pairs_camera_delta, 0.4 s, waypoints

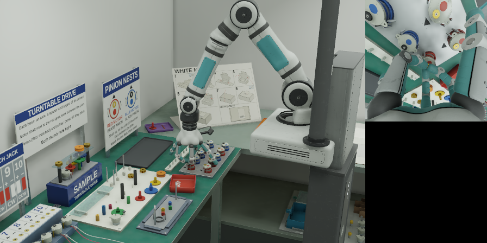R 27 166 1986, 0 94 35, -46 31 -83, 1, tips 0 -8 133, 103 -33 137, 6 6 133, -6 7 133, -103 -33 137. Camera 885, 0 -94 -35

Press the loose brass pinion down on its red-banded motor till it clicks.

position x=+2 y=-3 z=-4 grip=-1 thumb thumb_x=+0 thumb_y=+2 thumb_z=-1 index index_x=-1 index_y=+0 index_z=+1 middle middle_x=-4 middle_y=-2 middle_z=-3 ring ring_x=+3 ring_y=-2 ring_z=-2 little little_x=+1 little_y=+0 little_z=+1
